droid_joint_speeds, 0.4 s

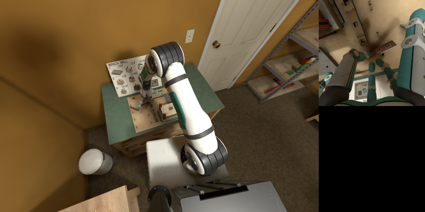R joints -19 52 95 0 33 -9, 587 180 73, 0 0 -100, 88 47 0, 20, tips 0 -17 146, 110 -35 132, 11 15 147, -10 14 147, -113 -37 129. Torso joints 830. Base. Camera 10 178 920, 50 -8 -86, -16 -99 0

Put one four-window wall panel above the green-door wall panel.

[0.00, 0.03, -0.01, 0.00, -0.02, 0.00, 0.87, 0.000, 0.000, 0.000, 0.000, 0.000, 0.000, 0.000, 0.000, 0.000, 0.000, 0.000, 0.000, 0.000, 0.000, 0.000, 0.000, 0.000, 0.000, 0.000]
